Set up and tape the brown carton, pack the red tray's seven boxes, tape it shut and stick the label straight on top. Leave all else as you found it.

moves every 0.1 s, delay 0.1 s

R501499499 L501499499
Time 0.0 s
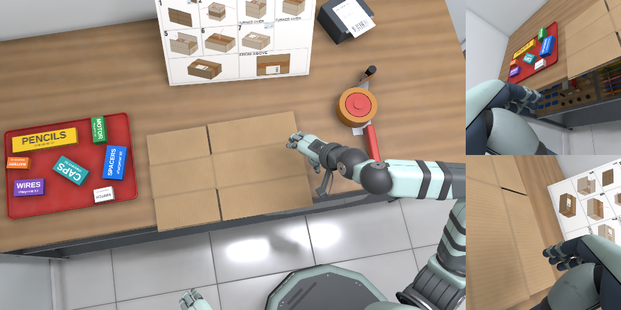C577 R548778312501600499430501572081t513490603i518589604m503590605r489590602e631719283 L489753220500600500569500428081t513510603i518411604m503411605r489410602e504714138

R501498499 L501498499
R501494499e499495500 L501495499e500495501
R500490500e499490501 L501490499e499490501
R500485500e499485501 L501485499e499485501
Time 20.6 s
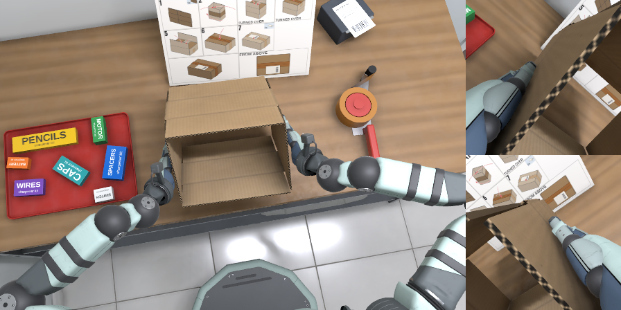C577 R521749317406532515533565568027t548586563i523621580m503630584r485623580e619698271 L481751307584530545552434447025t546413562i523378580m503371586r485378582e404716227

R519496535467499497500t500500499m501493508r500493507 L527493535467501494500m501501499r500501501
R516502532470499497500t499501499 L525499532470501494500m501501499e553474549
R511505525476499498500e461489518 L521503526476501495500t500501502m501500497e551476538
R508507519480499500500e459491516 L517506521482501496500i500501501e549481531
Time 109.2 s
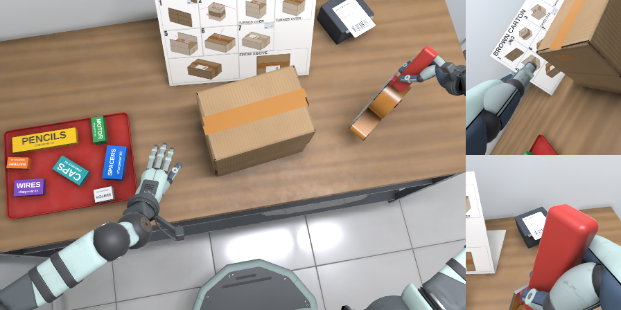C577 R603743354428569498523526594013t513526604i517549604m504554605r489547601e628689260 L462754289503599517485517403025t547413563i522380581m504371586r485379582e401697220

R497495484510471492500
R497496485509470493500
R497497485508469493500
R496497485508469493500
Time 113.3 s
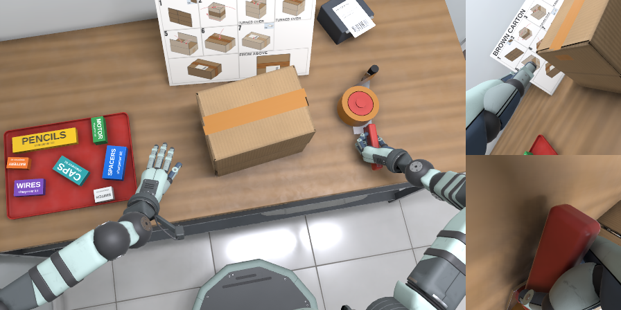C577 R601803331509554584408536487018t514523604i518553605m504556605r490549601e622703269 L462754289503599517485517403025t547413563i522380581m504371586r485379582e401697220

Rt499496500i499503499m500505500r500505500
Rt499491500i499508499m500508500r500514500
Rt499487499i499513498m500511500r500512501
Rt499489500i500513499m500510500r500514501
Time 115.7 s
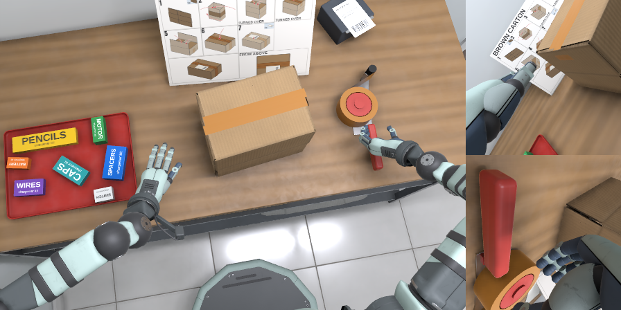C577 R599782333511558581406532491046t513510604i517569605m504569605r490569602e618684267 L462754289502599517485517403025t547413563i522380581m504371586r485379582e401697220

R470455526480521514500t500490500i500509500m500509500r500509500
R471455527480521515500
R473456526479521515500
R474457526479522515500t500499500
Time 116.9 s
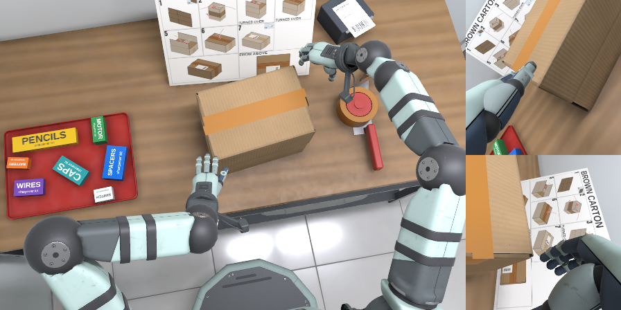C577 R551751362504600506418500557070t512498604i517580605m503580605r490581602e587679280 L494753282501600491502491400025t547413563i522380581m504371586r485378582e439670249

R485522501 L514522496496498500500e523506512
R496529499500500500500 L500530500e507518515
R498529498 L498529501e504520514
R497519494 L498518503
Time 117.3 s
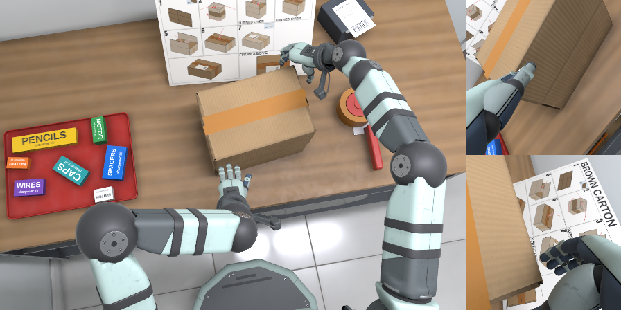C577 R542760364500600500422500562070t512498604i517580605m503580605r490581602e581688284 L504760279501598482508482402025t547413563i522380581m504371586r485378582e455668254

R496506488 L496507505
R502497483501505500500 L484500508501506500500
R510498478500511500500 L470499510500512500500
R512499476500514500500i501500500 L463500514500514499500
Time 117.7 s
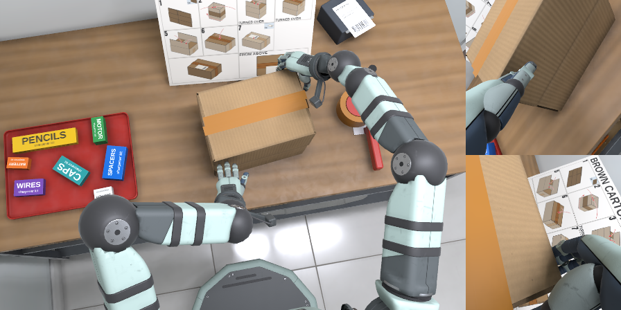C577 R541765360499600500423499564070t512498604i517581605m503580605r490581602e583686283 L501765282500598482505482402025t547413563i522380581m504371586r485378582e452672255

R511500475500514500500e517482489 L463500517500515499500
R511500475500514500500e516484489 L465500520500515500500
R510499474500514500500e512485490 L469500522500515500500
R509499473500514500500 L473500525500515501500
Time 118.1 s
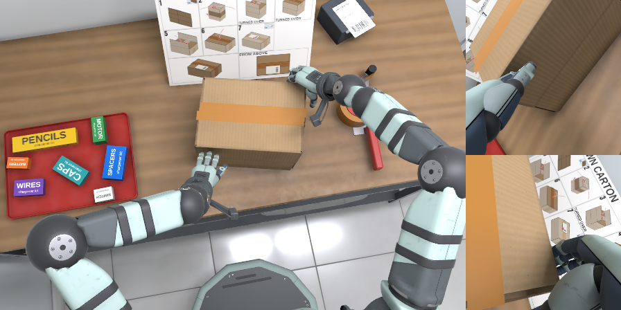C577 R546765350499600501439499579070t512498604i518581605m503580605r490581602e591677278 L486765289498598482484482403025t547413563i522380581m503371586r485378582e432677248

R507500473499514500500 L475500526500516501500
R505500473499514500500 L477499528500516500500
R503500473500514500500 L479499530500515500500
R501500473500514499500 L483499531501515500500e501511507
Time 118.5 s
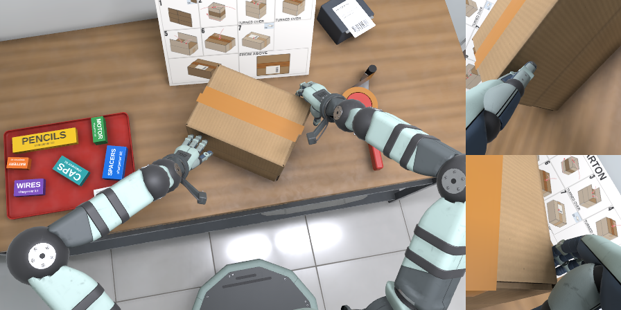C577 R550765339499600500457499590070t512498604i518581605m503580605r490581602e594670273 L475765301493598483462481409025t547413563i522380581m503372586r485378582e424681245

R499500473499514499500i500499500 L487500531501515500500
R497499472499514500500 L490500532500515500500
R496499472500514500500 L492499533500515500500m501499499
R494500473500514500500 L496499533501515500500
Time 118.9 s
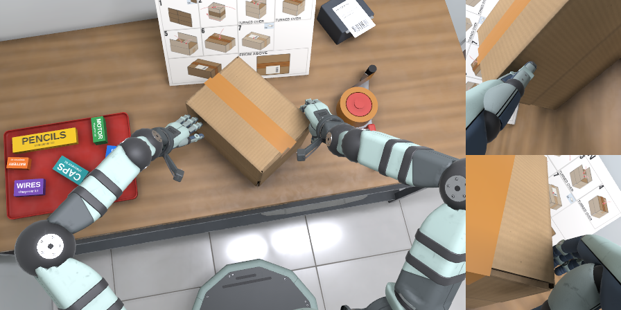C577 R549765328500600500477500597070t512498604i518580605m503580605r490581602e592665270 L468765316490598485443482420025t547413563i522380581m503372586r485378582e427684249

R492500473500514500500 L499499533501515500500
R490500473500514500500 L502500533500515500500
R490500475500513500500 L504499531500514500500m500499499
R497500481500509500500i500501500 L501498519501509500500m500499498
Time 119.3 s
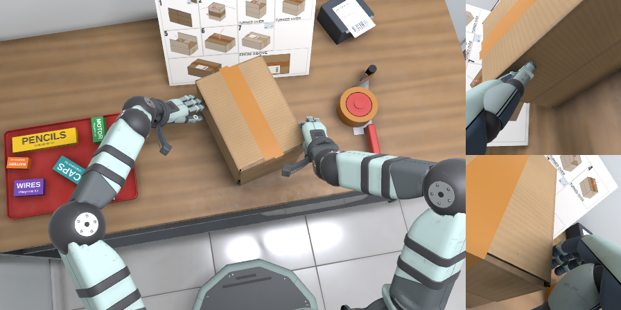C577 R546765316500600501498499600070t512498604i518580605m503580605r490581602e582660269 L467765330487598487426482435025t547413563i522380581m504371586r485378582e439689258

R506498488e502499498 L496497505
R507487493 L494487498m500501500
R505476496 L497475497
R503470497 L499469497500500500500
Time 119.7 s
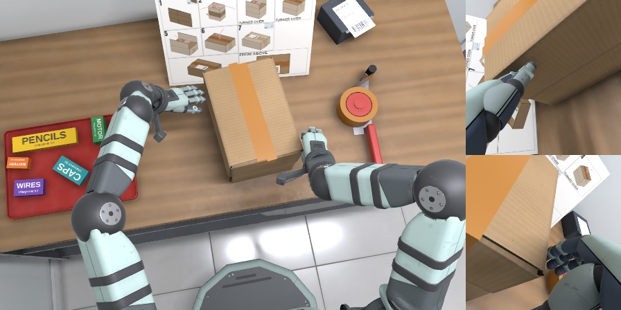C577 R547764311500600501506500600070t512498604i518581605m503580605r490581602e580658266 L466765336486598489421482441025t547413563i522380581m504370584r485378582e444691261

R502471497 L499470498
R500481498 L500481499m500500501
R500492499 L500493499
hold
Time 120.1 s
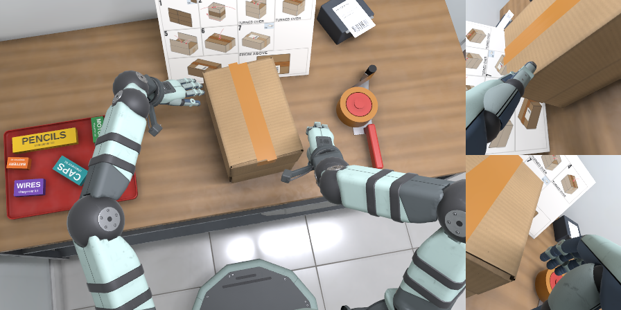C577 R548752310500600501506499600070t512498604i518581605m503580605r490581602e584652259 L466752335486598489421482441025t547413563i522380581m504371585r485378582e445685259

R500500500
hold
L500499497
hold
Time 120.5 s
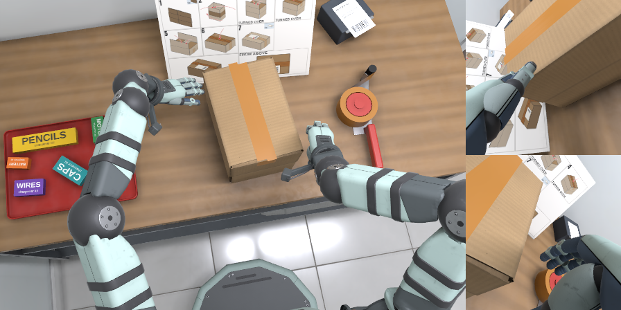C577 R548752311500600500506500600070t512498604i518581605m503580605r490581602e584652259 L466752336486598489421482441025t547413563i522380581m504371586r485378582e445685259

hold
hold
R495500515500493500500 L513501482500492500500e484496492
R490499531500486500500 L525501465500484500500
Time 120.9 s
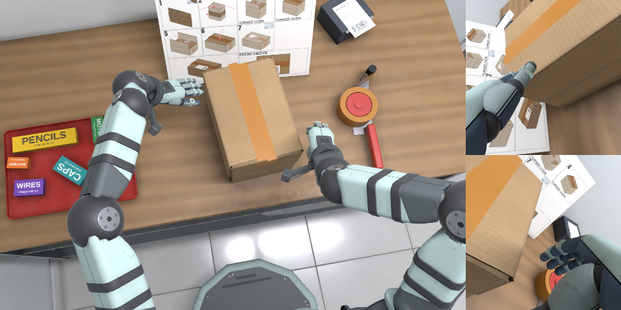C577 R548752310500600501506499600070t512498604i518581605m503580605r490581602e584652259 L466752335486598489421482441025t547413563i522380581m504371586r485378582e445685259

R488499540500482500500 L532497456500481500500
R486499543500480500500 L535498452500480500500
R486499545500479500500 L537499450500479500500
R486499545501479500500 L537499450500478500500
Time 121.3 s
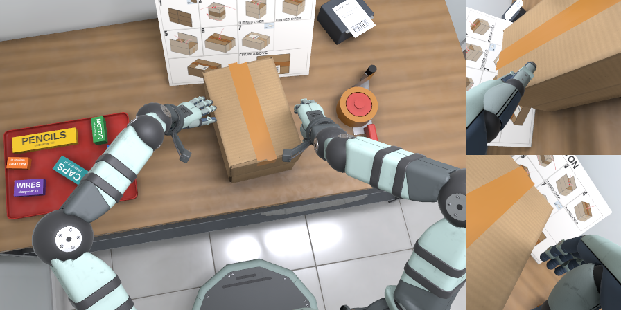C577 R543752324500600500485500599070t512498604i518581605m503580605r490581602e588658265 L476752321489598486437482425025t547413563i522380581m504371586r485378582e433679251

R486499546501479500500 L537499451500478500500
R485498546501479500500 L538499451500478500500e518488504
R485498545501479500500 L538499450499478500500
R485499545500479501500 L537499450499478500500
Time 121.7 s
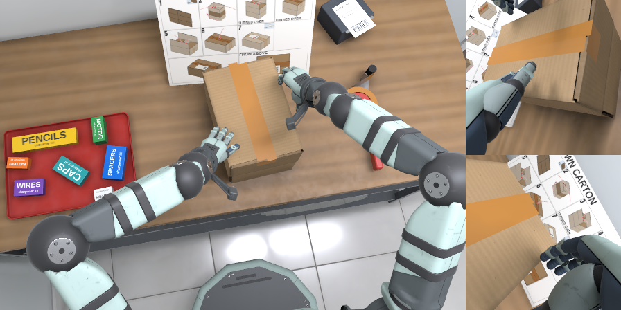C577 R536752347500600500452500588070t512498604i518581605m503580605r490581602e584668274 L494752297494598484468483407025t547413563i522380581m504371586r485378582e436673249

R488499539500482501500 L532499457500481499500
R492498528501487500500 L523499468500485499500
R493497521502491500500 L517499475500489500500
R492498519501492500500 L516499477500490500500
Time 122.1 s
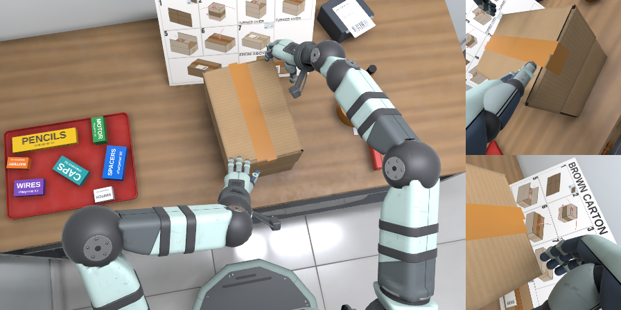C577 R531752363500600499430501572070t512498604i518581605m503580605r490581602e575682282 L507752280499598482494482402025t547413563i522380581m504371586r485378582e452666251

R493501517500492500500 L515502479500491499500
R496512509 L509512487499494499500
R498523502501499501500 L502524496499498500500
R499528499 L500529500
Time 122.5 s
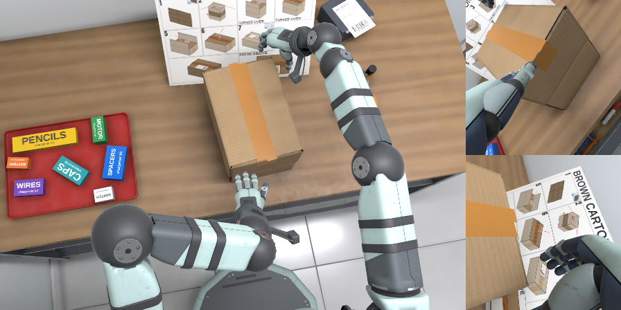C577 R528754370500600499423501564070t512498604i518581605m503580605r490581602e567697286 L513754272501598482506482402025t547413563i522380581m504371586r485378582e462664252

R499527496 L499528500
R497516492 L498517503
R496505488 L495506505501501500500
R505498486501506500500 L479500505501506500500
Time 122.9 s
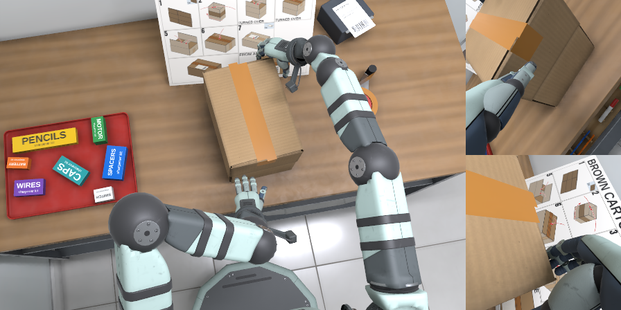C577 R527765370499600500423500564070t512498604i518581605m503580605r490581602e568701287 L513765273501598481506481402025t547413563i522380581m504371586r485378582e466670257

R516498485500511500500 L462499505500512500500
R521498484500514499500i500499500 L454499507500515500500
R520499483500514499500 L453500511500515500500m500499499
R520499481500514500500e521481493 L456500515500515500500m500499498
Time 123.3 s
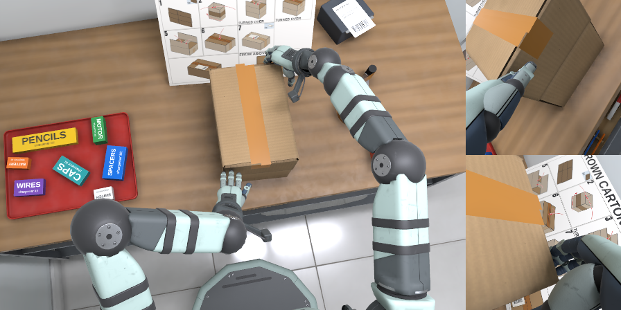C577 R533765364500600501432499574070t512498604i517581605m503580605r490581602e576689285 L500765277499598482492482402024t547413563i522380581m504372587r485378582e448671254

R519500480499514500500 L459500518499515500500
R519500478499514500500 L462500521499515500500m500498498
R517499477500514500500 L464500524500515501500m500498498e466519481
R515499475500514500500 L467500527501515501500
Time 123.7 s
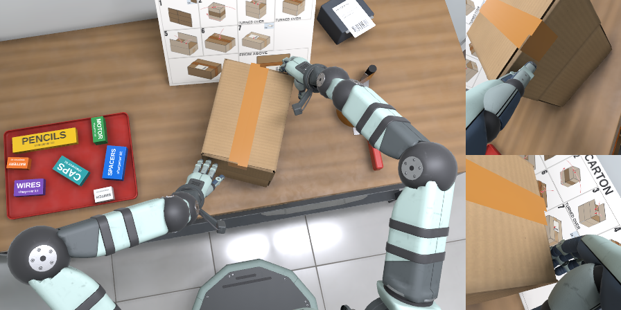C577 R541765356500600500450500587070t512498604i517581605m503580605r490581602e584680281 L482765285495598482471482406024t547413563i522380581m503372586r485378582e425678244

R514500474500514500500 L469500530500516500500
R513500473500514500500 L473500532500516500500
R511500472500514500500 L476500534500515500500m501498498
R509500471499513500500i501499501 L480499536500515500500m501498498
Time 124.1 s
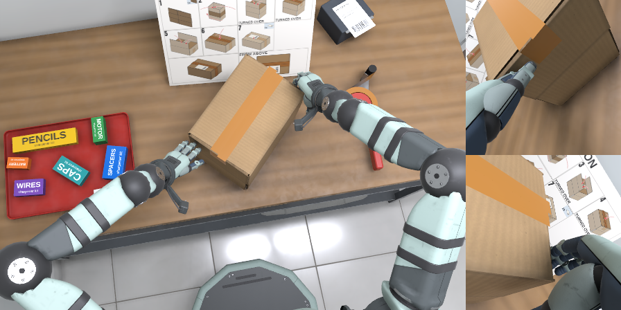C577 R547765347500600501467499594070t512498604i517581605m503580605r490581602e590673276 L470765296492598484453482414024t547413563i522380581m503372586r485378582e417683239

R507500470499513500500 L484499537500515500500
R504500469500514500500 L488499538501515500500
R502500468500514500500i501499500 L491499539501515500500m501498498
R499500467499514500500e489493498 L494499539501515500500
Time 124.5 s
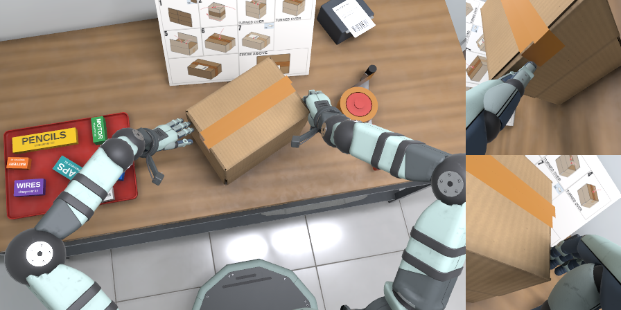C577 R550765334499600501490499600070t512498604i517581606m503580605r490581602e591668272 L461765314488598486433482428025t547413563i522380581m503371586r485378582e423685246

R498500469499513500500 L497499536501514501500m502498497
R502500477500508500500i501499500 L496499522501509501500
R506498486 L494497506
R506487492i500500499 L494486498500500500500m500498497
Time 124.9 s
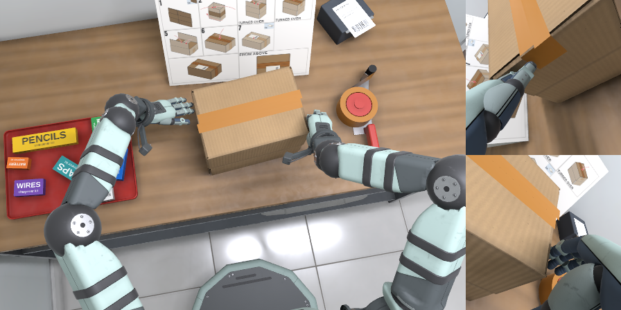C577 R551765322499600501508500600070t512498604i518580606m503580605r490581602e587665271 L459766329485598489420482442025t547413563i522380581m504371586r485378582e435689256

R503475495i499501500 L497474497m499499498
R502469497 L499469498
R502471498 L500471498m499499498
R501482499 L500482499m500499498
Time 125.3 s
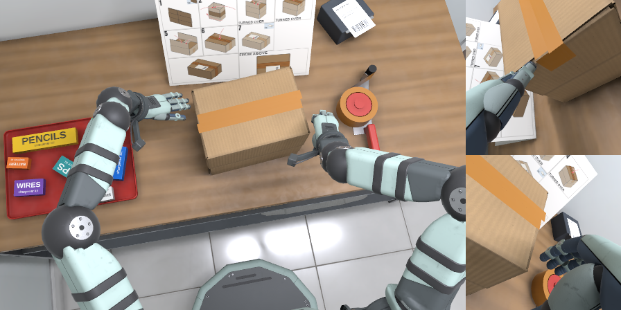C577 R552758320499600501508499600070t512498604i518580605m503580605r490581602e591659265 L457758329486598489420482443024t547413563i522380581m504372587r485378582e435685254

hold
hold
hold
L500499498
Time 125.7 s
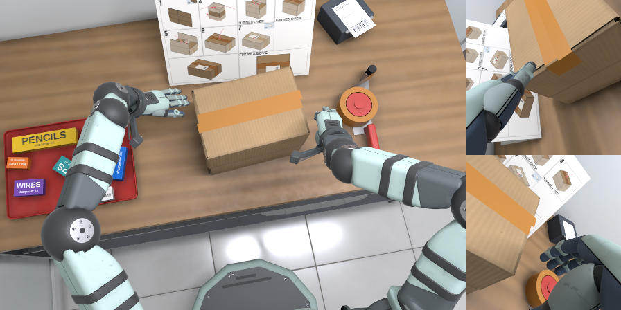C577 R553752320499600500508500600070t512498604i517581606m503580605r490581602e592657263 L457752329485598489420482443024t547413563i522380581m504373589r485378582e436682254

hold
L500498498
L500498498
hold
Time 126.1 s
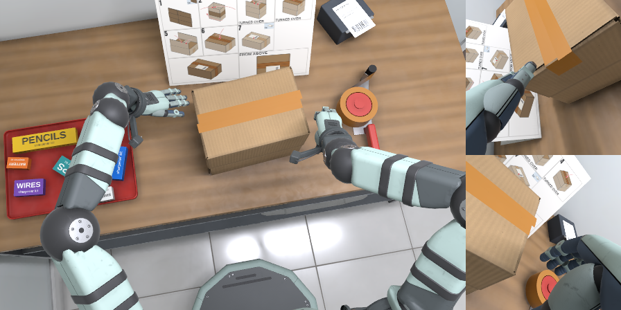C577 R553752320499600500508500600070t512498604i517581606m503580605r490581602e592657263 L457752329485598489420482443024t547413563i522380581m504373589r485378582e436682254

hold
hold
R506496500 L514503490506493495500
R512493501 L529506481512486490500e456511475
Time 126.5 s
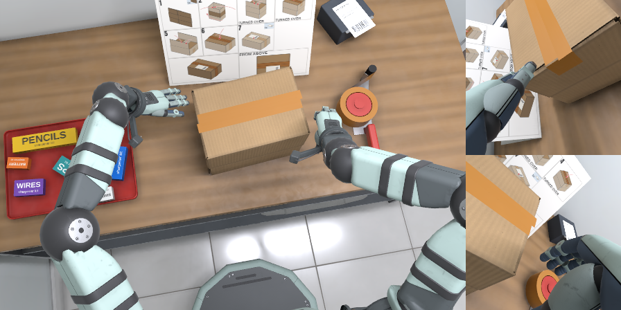C577 R553752320499600500508500600070t512498604i517581606m503580605r490581602e592657263 L457752329486598490421483441024t547413563i522380581m504373589r485378582e436682254

R515491501 L535505477515483487500
R515491501 L536504477515482487500
R516492503 L539506478515482487500
R517493504500499499500t500502500m500499500r500499500 L539506480514483487500
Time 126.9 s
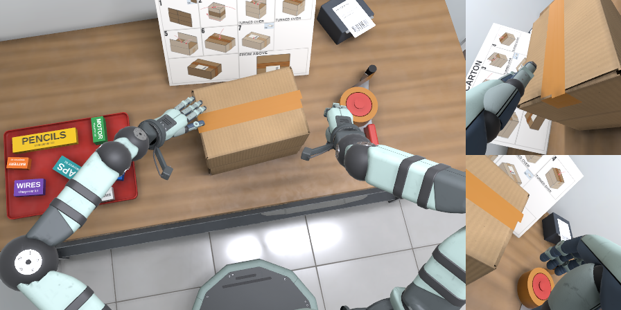C577 R559749321499600501508500600070t512498604i517581606m503580605r490581602e597656260 L473755320505599510438511422024t547413563i522380581m504373589r485378582e418687243

R520502505503490493500t500505500i500496500m500495500r500495500 L530508487510486491500
R523511504507478487500t500509500i500493500m500492500r500492500e521512500 L520509497507491495500
R525517504508472484500t500510500i500490500m500489500r500490500e527517500 L516510502505494498500
R526518504509472483500t500505500i500491500m500495500r500495500e529519498 L515510503504494499500
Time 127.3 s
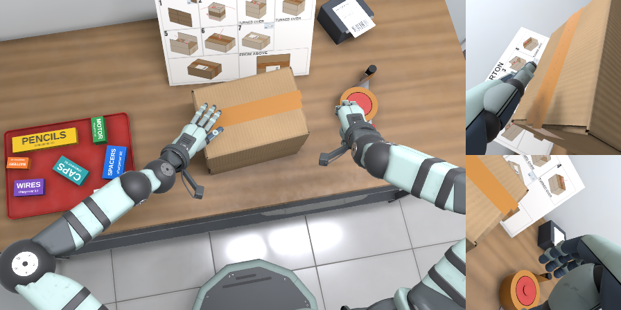C577 R568751323511599508486494599058t513504604i517575606m503574605r490575602e604658258 L485758317514596525455529415024t547413563i522380581m504373589r485378582e415693241

R526518503509472482500t500504500i500497500m500495500r500495500e531521496 L515510503504494499500
R525517503509471482500t500501500i500501500m500499500e533524493 L514509503504494498500
R525517503509471483500t500507500i500498500m500497500 L514509502504495498500
R526517504509471483500t500501500i500499500m500499500 L514510503504495499500
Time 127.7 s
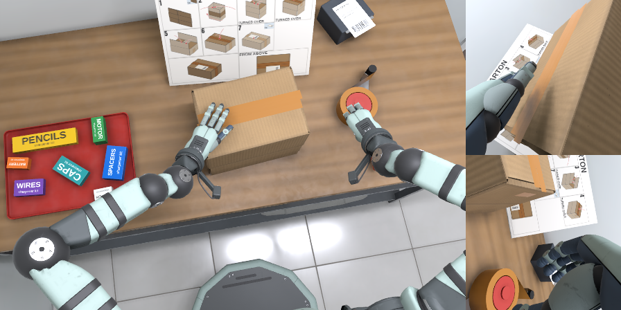C577 R579758326528592529445491583048t513509604i517571606m503569605r490569602e618667256 L491763319513594531464534413024t547413563i522380581m504373589r485378582e419697246

R527518504509471483500t500502500m500499500 L514510503504494499500
R526518503509471483500t500499500i500499500 L513510503504494498500
R521520502509473483500 L508508501503496499500
R514522501509475484500 L502507499
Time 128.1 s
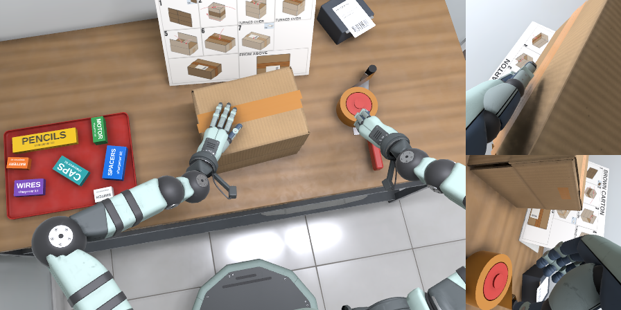C577 R591766329531579553415499552044t513511604i517569606m503568605r490568602e630678250 L497767321512592537472539412024t547413563i522380581m504373589r485378582e424701252

R511523500508476485500 L499507499e500508500
R510523500507476485500 L498507499
R511523500507476485500 L498507499
R512524501508476486500 L499509499m499499498
